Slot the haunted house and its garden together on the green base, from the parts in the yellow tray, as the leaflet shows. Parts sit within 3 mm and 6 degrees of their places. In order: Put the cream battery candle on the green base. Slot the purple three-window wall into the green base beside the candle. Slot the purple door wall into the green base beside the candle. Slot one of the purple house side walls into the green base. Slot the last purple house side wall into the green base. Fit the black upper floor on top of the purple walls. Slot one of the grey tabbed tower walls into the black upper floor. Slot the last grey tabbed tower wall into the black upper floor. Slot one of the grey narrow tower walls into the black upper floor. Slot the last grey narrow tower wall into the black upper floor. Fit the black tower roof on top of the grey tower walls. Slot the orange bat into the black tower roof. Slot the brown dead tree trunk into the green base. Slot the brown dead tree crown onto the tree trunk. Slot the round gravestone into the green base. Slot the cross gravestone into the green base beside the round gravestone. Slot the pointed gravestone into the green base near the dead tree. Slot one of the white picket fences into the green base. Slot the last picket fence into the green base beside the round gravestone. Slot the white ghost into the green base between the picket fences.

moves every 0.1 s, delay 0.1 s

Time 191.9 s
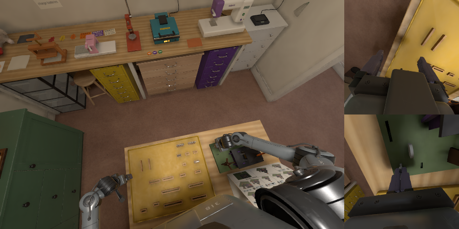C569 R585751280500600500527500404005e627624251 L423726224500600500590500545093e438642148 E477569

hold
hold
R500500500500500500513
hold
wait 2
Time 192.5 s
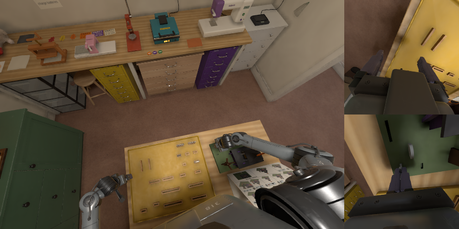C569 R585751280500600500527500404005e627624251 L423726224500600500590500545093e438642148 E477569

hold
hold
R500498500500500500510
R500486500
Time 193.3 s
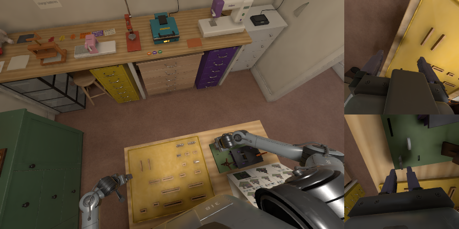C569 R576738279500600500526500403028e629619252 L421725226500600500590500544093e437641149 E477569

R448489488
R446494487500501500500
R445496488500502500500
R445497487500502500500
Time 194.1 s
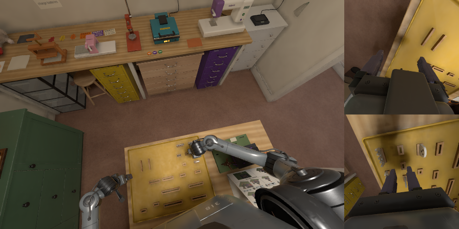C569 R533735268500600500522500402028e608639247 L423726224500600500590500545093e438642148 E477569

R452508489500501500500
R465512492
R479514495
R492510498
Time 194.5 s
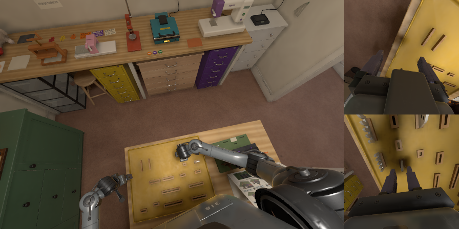C569 R514740264500600500521500402028e591646248 L423726224500600500590500545093e438642148 E477569

hold
hold
hold
R500510499500501500500
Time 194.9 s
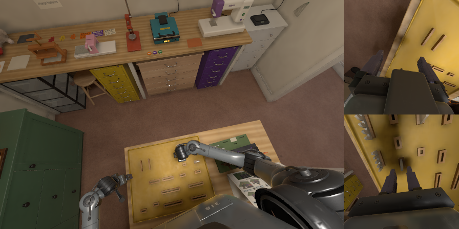C569 R513741264500600500521500402028e590647248 L423726224500600500590500545093e438642148 E477569

R499519499
R499520500
R500516501
R500509500
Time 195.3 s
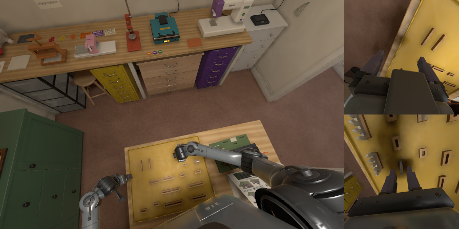C569 R513749264500600500520500402028e587647250 L423726225500600500590500545093e438642148 E477569

hold
R500500500
R500500500500500500472
R500500500
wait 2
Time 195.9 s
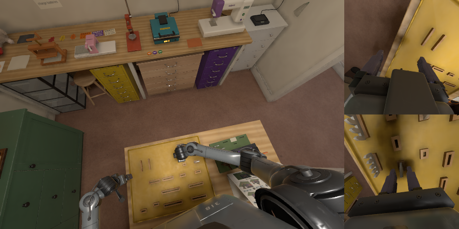C569 R513750264500600500520500402028e586647250 L423726224500600500590500545093e438642148 E477569

hold
hold
hold
hold
R500489500
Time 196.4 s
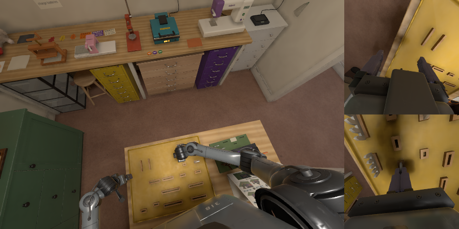C569 R513750264500600500520500402005e586647250 L423726224500600500590500545093e438642148 E477569

R502479500
R512476500
R525478500e527493497
R538485501500499500500e535488499
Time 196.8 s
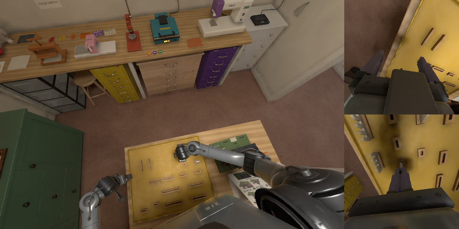C569 R516741264500600500520500402005e595645248 L422726224500600500590500545093e438642148 E477569

R547492502500498500500
R551495501
R551496501500499500500
R551496501500498500500
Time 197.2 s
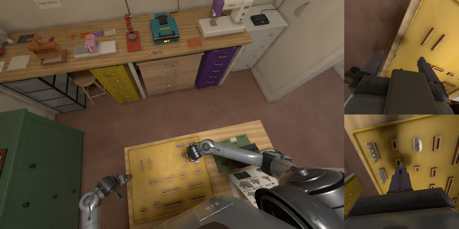C569 R534737264500600500521501402005e608639248 L423726224500600500590500545093e438642148 E477569

R551495501
R551496502500499500500
R550497502499498500500
R550499501
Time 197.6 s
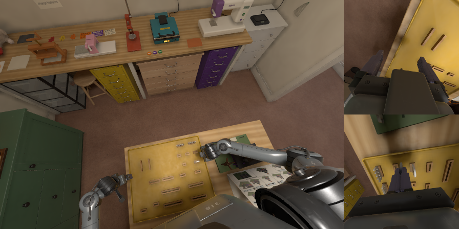C569 R559735265500600500524500403005e628623250 L423726224500600500590500545093e438642148 E477569

R550502501500499499500
R548508501
R543514501500499500500
R531518501
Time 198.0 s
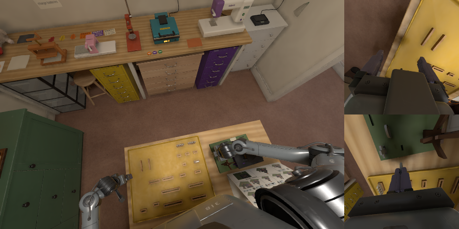C569 R578737265500600500525500403005e635615251 L423726224500600500590500545093e438642148 E477569

R518519500501499500500
R507514500
R502507500500500500500
hold
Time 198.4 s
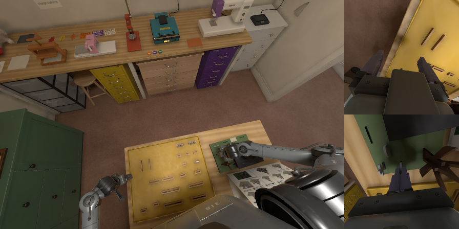C569 R587744265500600500527500404005e635615250 L423726224500600500590500545093e438642148 E477569

R500501500
hold
hold
hold
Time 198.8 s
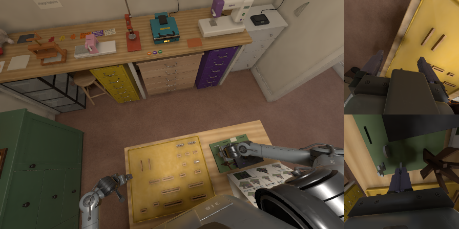C569 R587745265500600500527500404005e635615250 L423726224500600500590500545093e438642148 E477569

R500501500
R499503500
R499505500
R499505500
R500504500
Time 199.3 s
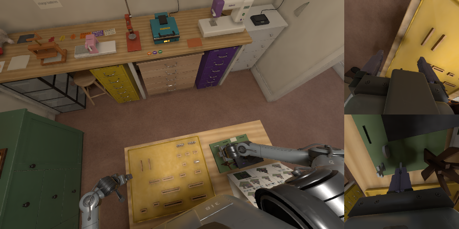C569 R587746265500600500527500404005e634616250 L423726224500600500590500545093e438642148 E477569

R500504500
R500504500
R500505500
R500505500
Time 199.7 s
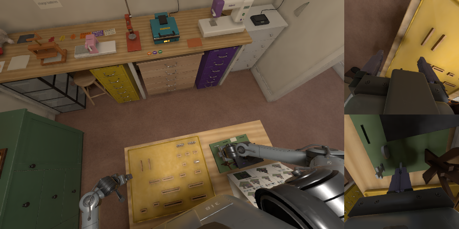C569 R587748265500600500527500404005e633618249 L423726224500600500590500545093e438642148 E477569

R500504500
R500502500
hold
hold
R500500500500500500513
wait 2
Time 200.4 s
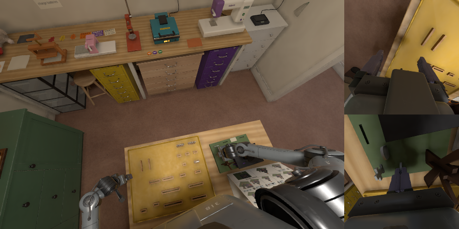C569 R587749265500600500527500404005e632619249 L423726224500600500590500545093e438642148 E477569

hold
hold
hold
R500493500500500500510
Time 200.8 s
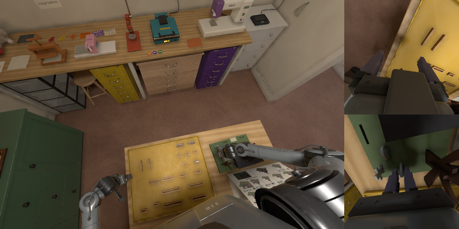C569 R587749265500600500527500404018e632619249 L423726224500600500590500545093e438642148 E477569

R500481500
R493474504
R478474511500501500500
R464481517
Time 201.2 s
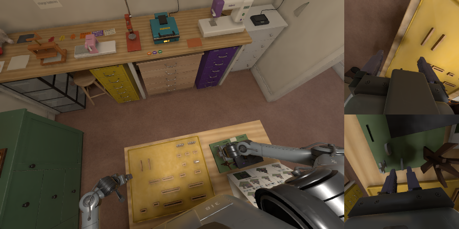C569 R583740267500600500526500403028e635614251 L423726224500600500590500545093e438642148 E477569

R456491520500502500500
R454498521
R454501521500502500500
R455503521500502500500
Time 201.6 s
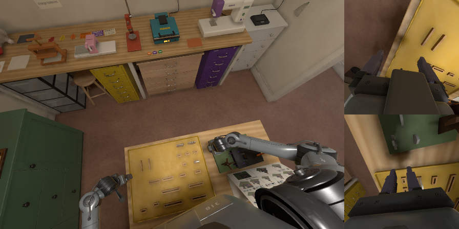C569 R563737277500600501523501403028e625625254 L423726225500600500590500545093e438642148 E477569

R455506521500502500500
R456509521500502500500
R459513519500502500500
R468515515
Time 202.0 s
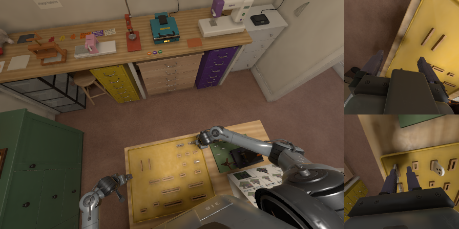C569 R544742286500600500521500402028e608636258 L423726225500600500590500545093e438642148 E477569

R480516509
R491513504
R497506501
hold
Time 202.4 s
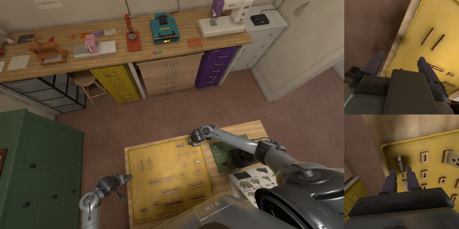C569 R538747288500600500520500402028e601639259 L423726224500600500590500545093e438642148 E477569

R501500500
hold
hold
R501510500
R501520500
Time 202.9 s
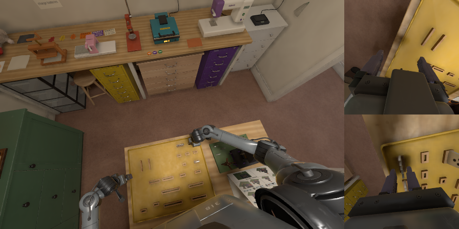C569 R539748288500600500520500402028e601640259 L423726225500600500590500545093e438642148 E477569

R499522500500501500500
R499517501
R500509500
R500503499
